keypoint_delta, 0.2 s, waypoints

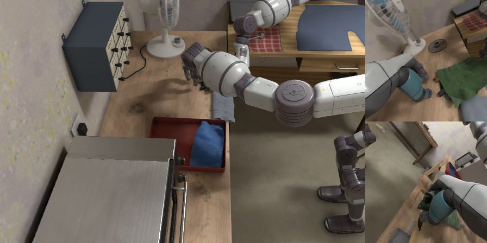R 215 1040 1229, -26 97 1, -1 0 -100, 42, tips 21 27 153, 30 89 155, 6 91 154. L 9 988 1168, 7 100 2, 34 0 -94, 30, tips 21 -33 153, 30 -83 155, 6 -83 155. Base. Camera 1855, -3 74 67, 100 4 0

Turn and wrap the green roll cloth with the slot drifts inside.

R501501504497500516505500477t500488500i500511500m500510500 L497510491513500504504500510t500500500i500499500m500500500 B500500500
